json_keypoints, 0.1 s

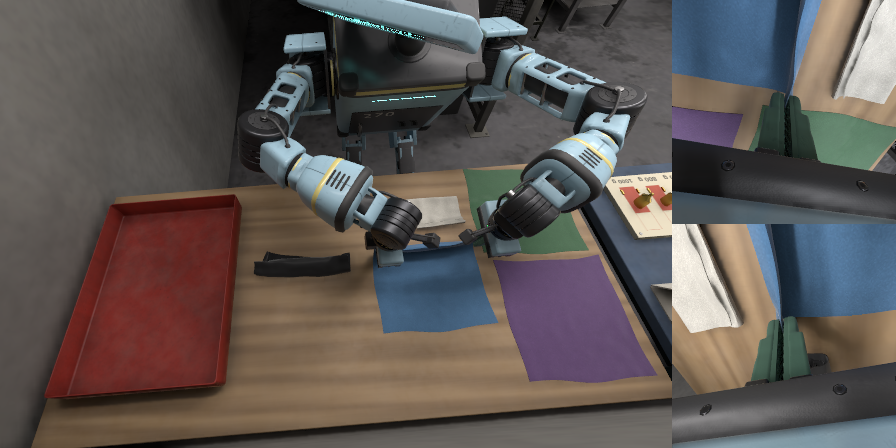R 539 -104 913, -24 -1 -97, 97 0 -24, 3. L 539 127 915, -23 -1 -97, -97 -1 23, 3. Base. Camera 862 -209 1597, -51 0 -86, 7 100 -4
{"right": {"points": [567.3, -103.1, 1029.6, 527.7, -104.2, 915.8, 549.8, -104.2, 910.4]}, "left": {"points": [566.6, 127.7, 1032.1, 528.0, 126.6, 917.9, 550.2, 126.8, 912.6]}, "base": [0.0, 0.0, 0.000]}

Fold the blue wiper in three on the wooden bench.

{"right": {"points": [597.9, -102.8, 1022.4, 547.9, -104.3, 912.7, 571.0, -104.2, 904.9]}, "left": {"points": [597.6, 128.2, 1025.0, 548.6, 127.5, 914.8, 571.8, 127.6, 907.2]}}
